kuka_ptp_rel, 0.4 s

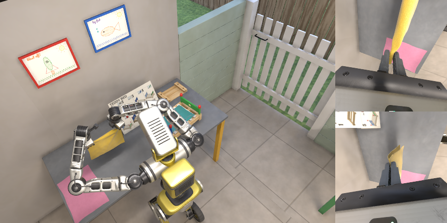R joints 126 -10 -86 63 105 -97 151, 424 123 418, 32 1 -95, -92 -25 -32, 2. L joints 118 64 -76 102 98 -110 -48, 419 323 418, 33 1 -94, -94 -2 -33, 11. Torso joints 400. Base. Camera -584 335 1606, 57 -34 -75, -59 -81 -7

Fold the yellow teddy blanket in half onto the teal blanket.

R: PTP_REL {A1 1.01, A2 -0.30, A3 0.59, A4 -1.08, A5 -0.15, A6 -0.90, A7 -0.76}
R: GRIP(3.2)
L: PTP_REL {A1 0.92, A2 -0.98, A3 0.78, A4 -1.45, A5 0.42, A6 -1.22, A7 -0.17}
L: GRIP(7.5)
